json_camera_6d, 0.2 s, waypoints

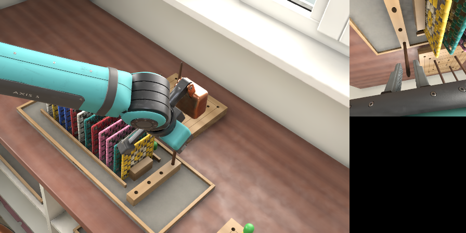R 2 58 915, 24 38 89, -73 -54 42, 24. Camera 1593, 11 -71 -70
{"arm": {"position": [0.002, 0.058, 0.915], "rotation": [-0.641, 0.752, -0.153, -0.731, -0.536, 0.423], "gripper": 0.024}}

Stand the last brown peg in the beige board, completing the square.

{"arm": {"position": [0.001, 0.058, 0.916], "rotation": [-0.639, 0.755, -0.146, -0.730, -0.536, 0.423], "gripper": 0.000}}
